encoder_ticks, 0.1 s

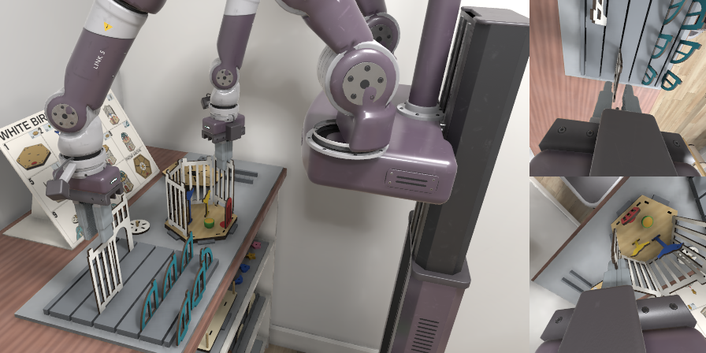R joints -22 23 49 93 0 14 -127, 364 -66 155, 0 0 -100, 50 86 0, 3. L joints 17 35 36 78 0 33 -107, 456 313 179, -3 -1 -100, -100 0 3, 20. Torso joints 867. Base. Camera 29 847 625, 22 -86 -46, -96 -27 4
1798,2309,2607,3111,2043,2211,598,3,2244,2446,2461,2935,2044,2419,833,20,867,0,0,2048

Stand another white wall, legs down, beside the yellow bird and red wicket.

1798,2320,2605,3102,2049,2214,588,0,2244,2445,2461,2935,2044,2419,833,20,867,0,0,2048
